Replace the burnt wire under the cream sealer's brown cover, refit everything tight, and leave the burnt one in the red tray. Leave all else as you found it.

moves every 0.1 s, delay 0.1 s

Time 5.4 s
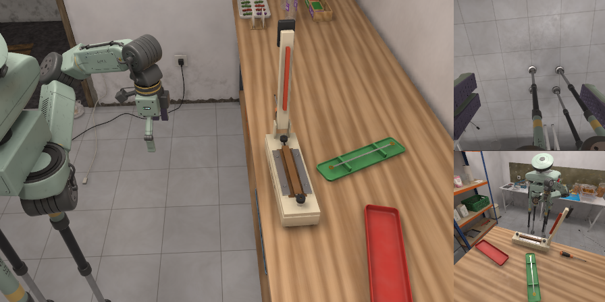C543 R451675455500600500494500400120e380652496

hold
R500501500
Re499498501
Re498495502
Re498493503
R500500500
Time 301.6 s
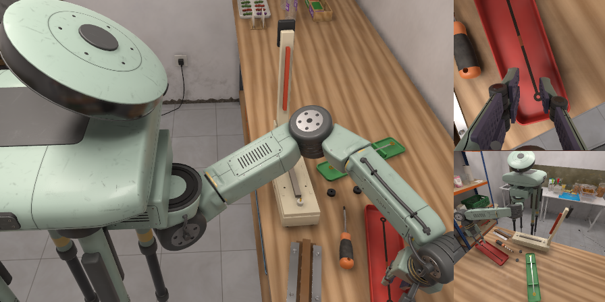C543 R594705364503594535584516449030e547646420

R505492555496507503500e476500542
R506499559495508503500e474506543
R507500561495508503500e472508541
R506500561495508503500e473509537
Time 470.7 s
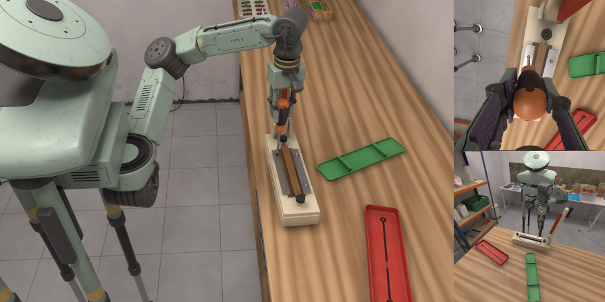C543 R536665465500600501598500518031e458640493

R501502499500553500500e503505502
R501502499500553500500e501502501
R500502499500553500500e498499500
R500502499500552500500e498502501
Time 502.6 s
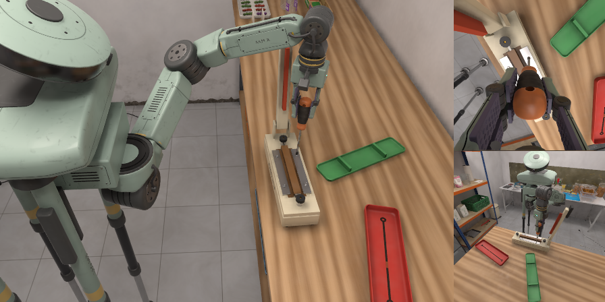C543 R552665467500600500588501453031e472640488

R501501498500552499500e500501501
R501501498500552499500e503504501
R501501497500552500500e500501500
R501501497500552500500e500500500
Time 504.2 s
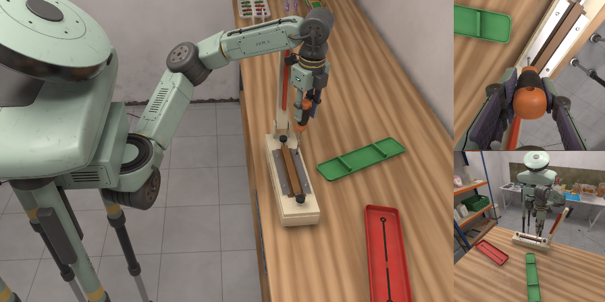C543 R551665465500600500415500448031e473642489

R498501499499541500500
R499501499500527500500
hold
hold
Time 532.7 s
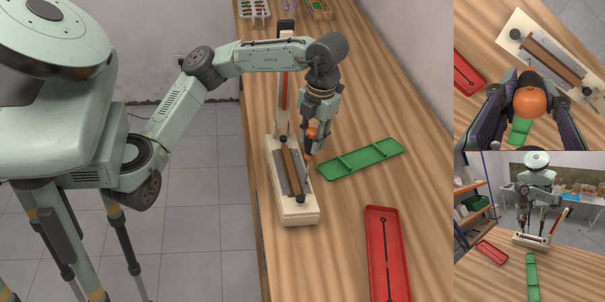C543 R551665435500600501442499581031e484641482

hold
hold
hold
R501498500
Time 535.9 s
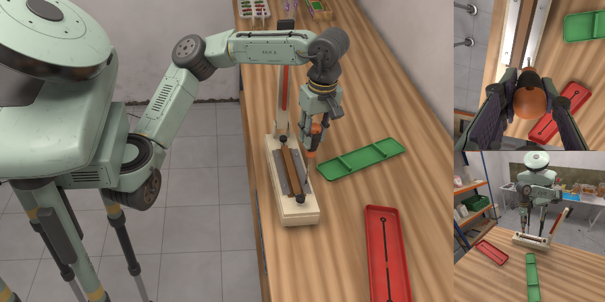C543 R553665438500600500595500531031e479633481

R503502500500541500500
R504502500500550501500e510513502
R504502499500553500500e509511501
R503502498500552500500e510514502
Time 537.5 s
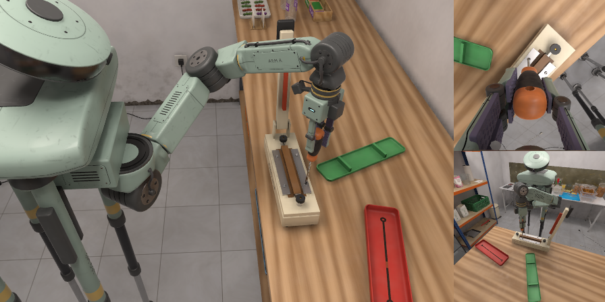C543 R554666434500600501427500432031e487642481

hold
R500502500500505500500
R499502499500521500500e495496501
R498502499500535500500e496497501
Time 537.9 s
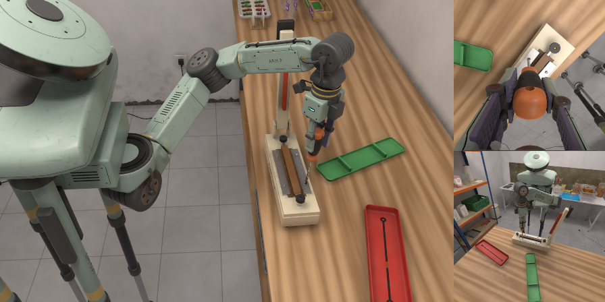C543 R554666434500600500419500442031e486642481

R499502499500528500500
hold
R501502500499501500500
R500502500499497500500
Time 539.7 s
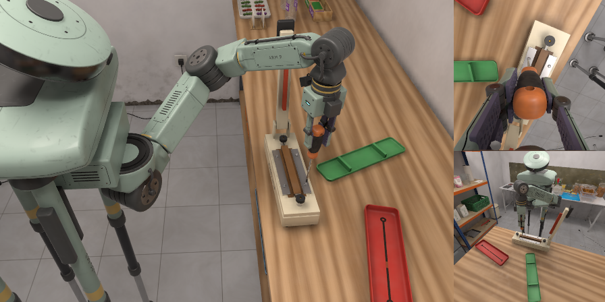C543 R553662434500600500409500459031e486639480

R477486516
R462498529e462503523
R454503537e449504526
R452503538500501501500e445505523
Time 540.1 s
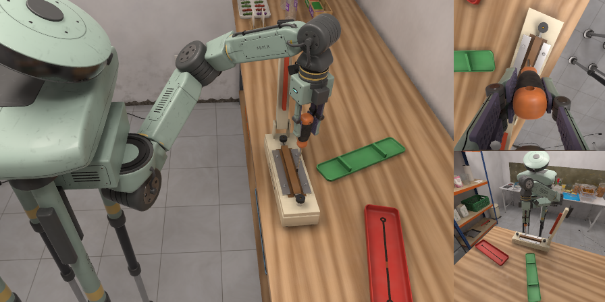C543 R544658441500600500409501459031e477639485

R453505537500504501500e445506519
R453507537500507501500e443507516
R453509539500512501500e442509512
R454511540500515501500e442511508
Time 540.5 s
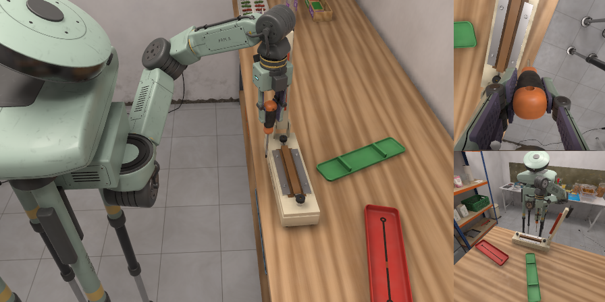C543 R524660458501600500407501464031e453641494

R456512538500517501500e444511503
R459511536500517501500e448510499
R467509528500514501500e459508497
R479506518500509500500e474505497
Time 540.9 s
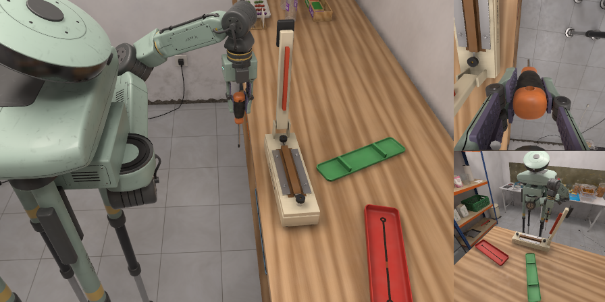C543 R505665474500600500401500487031e428646496

R490503510501505500500e487502498
R497501503
hold
hold
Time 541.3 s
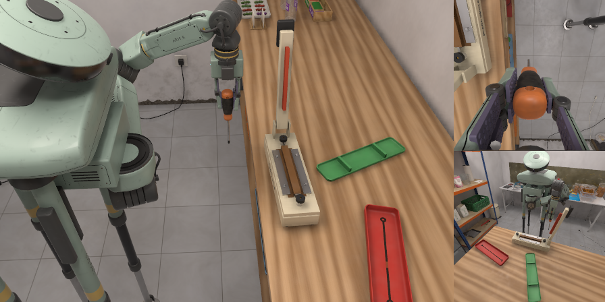C543 R499667480500600500400500496031e421648495

hold
B502505500
B505513500
B508522500
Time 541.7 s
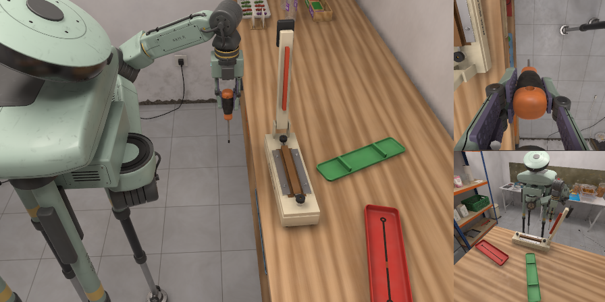C543 R500666480500600501400500496031e421648496

B511529500
B512533500
B513535500
B512533500
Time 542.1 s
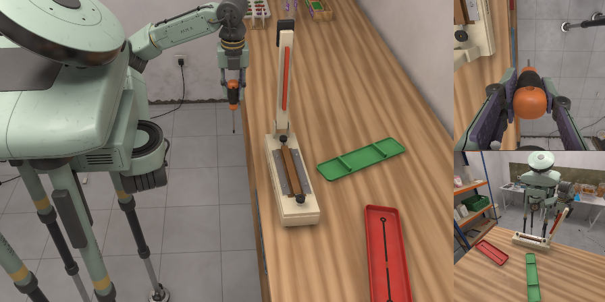C543 R504667494500600500400500496031e425648508

B510528500
B508521500
B505512500
hold
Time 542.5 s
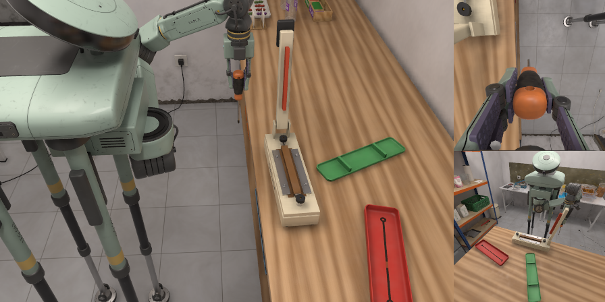C543 R508667506500600500400500496031e429648521

hold
hold
hold
hold
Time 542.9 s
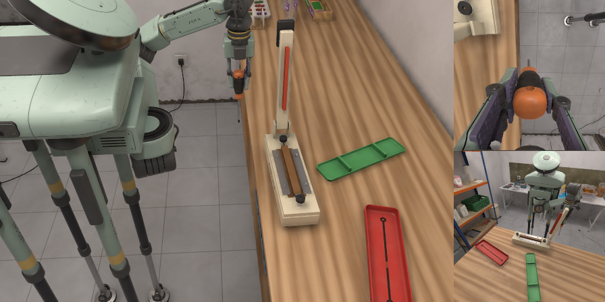C543 R508667505500600500400500496031e430648522

hold
R499500512e493492495
R499501527e486485490
R499501544e488485490
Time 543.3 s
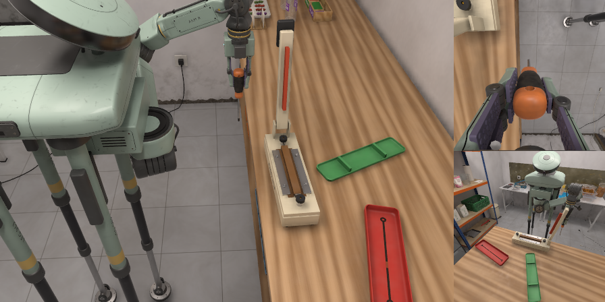C543 R508667509500600500400500496031e429647521

R501501556e497495497
R508503560502500500500e510503504
R517504560505500500500e522503507
R530505555507500500500e533499507
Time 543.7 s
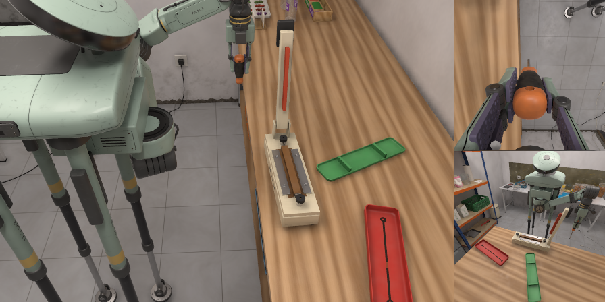C543 R512668537500600502400500496031e431644520

R541506547509500500500e541497506
R550507540511500500500e548496504
R554507533512501500500e550497501
R551508526511501500500e547499499
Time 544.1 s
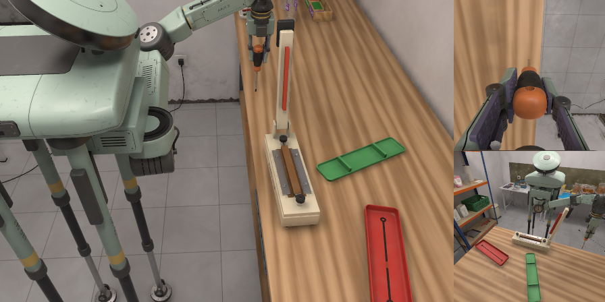C543 R528671553499599512400499495031e445643522

R544510522509500500500e540502498
R528514514507500499500
R514518506504500499504
R506520501
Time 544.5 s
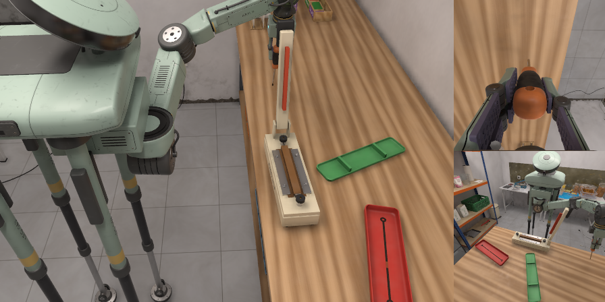C543 R544677561499597524400500496031e462645522

R503519499
R501513494498500500500
R501507489497500500500
R501505485496501499500
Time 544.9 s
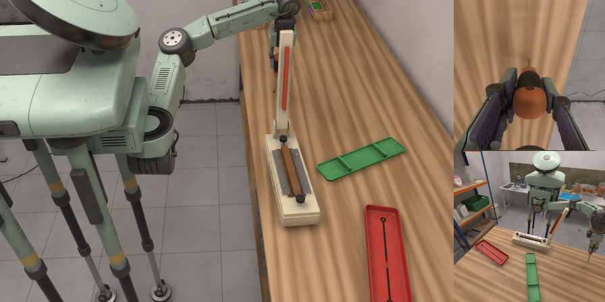C543 R545683559499597523400500496031e462648523

R501508482495500499500e496502501
R501512479493500500500
R501516477492500500500
R501521475492500500500
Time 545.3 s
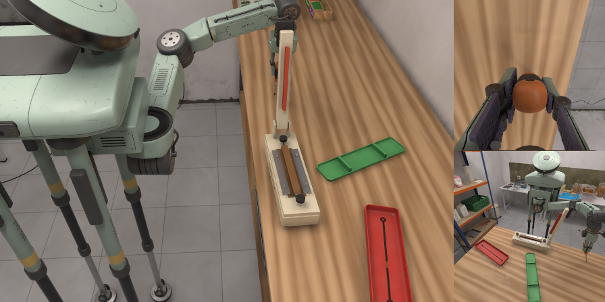C543 R545686551499599516400500496032e460649524

R501524476493500500500
R502526476493500500500e495514504
R501527478494500500500
R501530481495500500500
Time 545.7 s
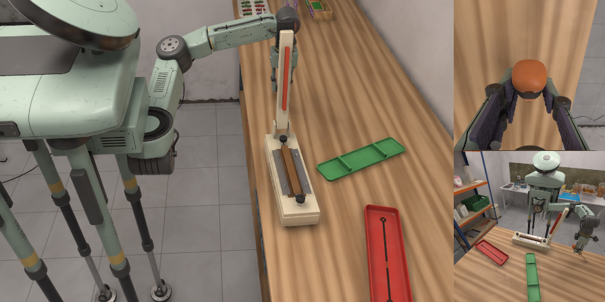C543 R546697541500600506400500496032e459655526

R501531484496500500500
R501532488497500500500e497518504
R500530491497500500500e496515503
R500528493497500499500e495513502
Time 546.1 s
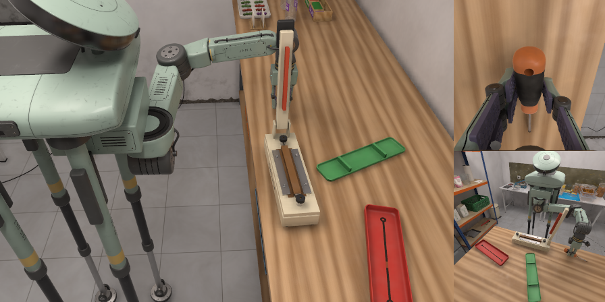C543 R546711534499600502400500496031e457663528

R500524496e497513502
R500514498
R500505499500500500515
hold
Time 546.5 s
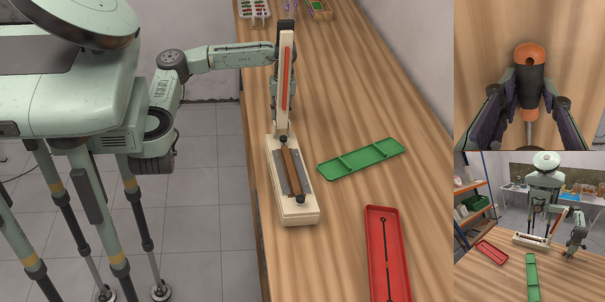C543 R546719533500600501400500496031e456668528

hold
hold
hold
hold
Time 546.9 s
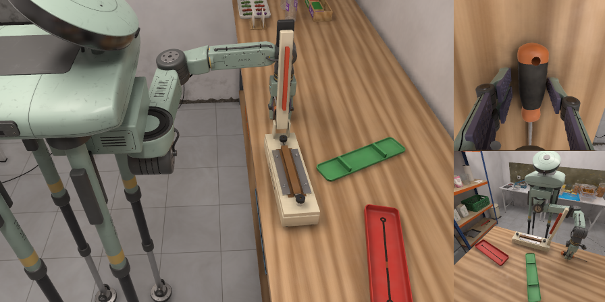C543 R546719532500600500400500496047e456668528

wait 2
R500489500
R500477502
R500466509
R499459518e505479496
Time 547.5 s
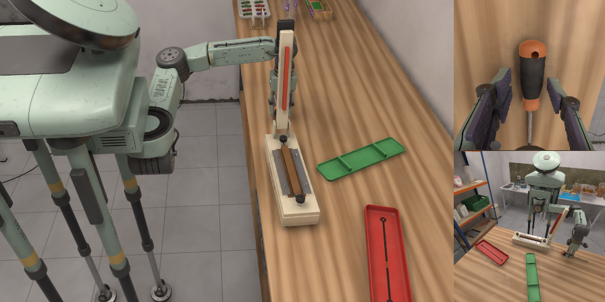C543 R546712533500600500400500496047e456666528

R498459531e508477495
R498465541e511482495
R498469544e515485495
R498472541e517486494
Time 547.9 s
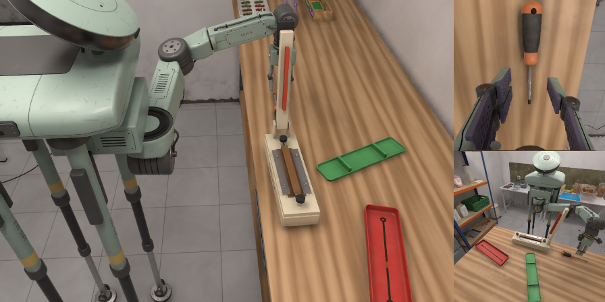C543 R545695548500600499400500496047e460658526

R498478531
R499485522
R500493511
R500498504
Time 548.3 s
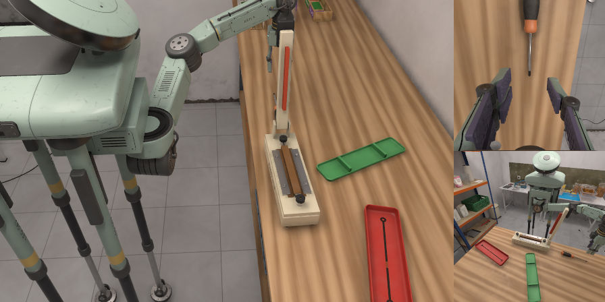C543 R545686560500600499400500496047e466653524

hold
hold
hold
hold
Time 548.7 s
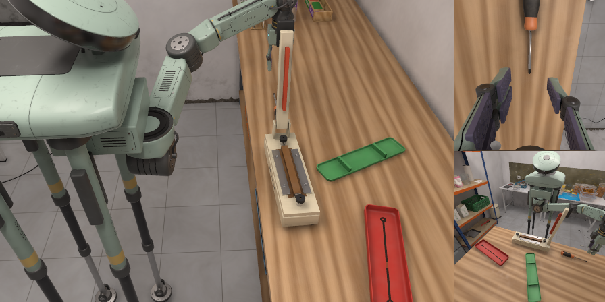C543 R545686560500600500400500496047e467653524

hold
hold
hold
hold
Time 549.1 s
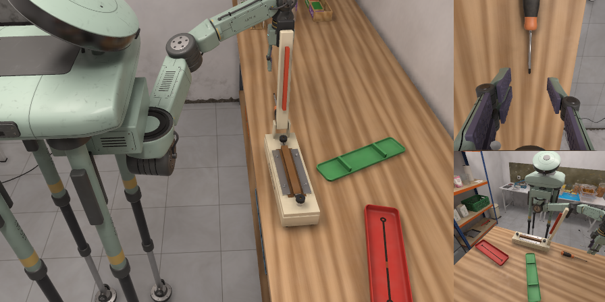C543 R545686560500600500400500496047e467653524

done
